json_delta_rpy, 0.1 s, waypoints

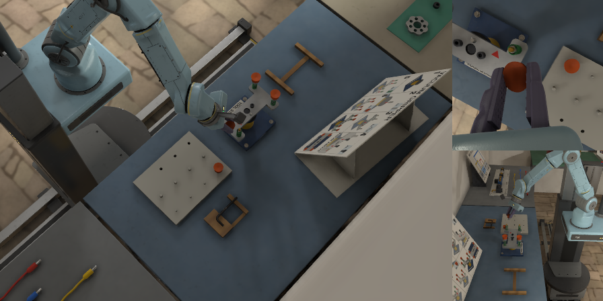R 208 -527 985, 34 -43 -84, -79 -61 -1, 22. Base. Camera -267 -945 2387, 28 25 -93, 70 -72 2

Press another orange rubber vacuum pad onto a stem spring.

{"arm": {"position": {"x": 14.0, "y": 3.0, "z": 4.8}, "rotation": {"roll": 0.2, "pitch": 0.0, "yaw": -0.4}, "grip": 0.01}, "base": {"forward": -0.5, "left": 0.0, "turn_left": 0.0}}
